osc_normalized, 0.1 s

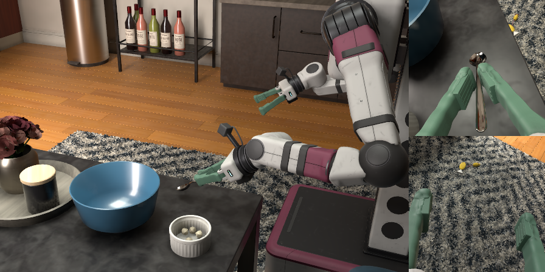R 360 -262 486, 78 38 -50, 42 -91 -3, 100. L 344 314 525, 82 -4 -57, -3 -100 4, 5. Camera -12 1198 1119, 33 -83 -45, -93 -37 0

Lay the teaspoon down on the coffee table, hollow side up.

[0.000, 0.000, 0.000, 0.000, 0.000, 0.000, -1.00, 0.001, -0.004, -0.051, 0.006, -0.020, -0.016, 0.91]
